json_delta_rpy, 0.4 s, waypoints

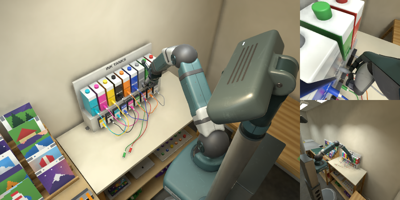R 638 -230 150, 46 45 -77, -9 -83 -54, 0, tips 13 39 104, 19 52 108, 7 45 63. Base. Camera -110 531 1197, 46 -50 -74, -73 -68 1

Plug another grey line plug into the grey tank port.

{"arm": {"position": {"x": 5.6, "y": -0.1, "z": -0.3}, "rotation": {"roll": -0.1, "pitch": 0.1, "yaw": 0.4}, "thumb": {"thumb_x": 6.3, "thumb_y": 13.5, "thumb_z": -6.3}, "index": {"index_x": 3.5, "index_y": -15.7, "index_z": -10.6}, "middle": {"middle_x": 0.0, "middle_y": -0.2, "middle_z": 0.6}}, "base": {"forward": 0.2, "left": 0.0, "turn_left": 0.0}}
